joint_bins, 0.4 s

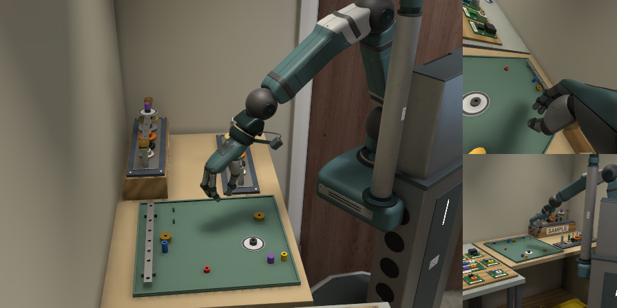R joints -76 10 116 17 0, 168 506 893, 0 -1 -100, 23 97 -1, 18, tips 15 30 125, 24 63 126, 7 64 126. Torso joints 470. Base. Camera -689 1231 1641, 65 -57 -49, -66 -75 0

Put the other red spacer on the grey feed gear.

103 167 80 138 128 49 128 128 128 128 128 128 128 128 128 128 128 128 128
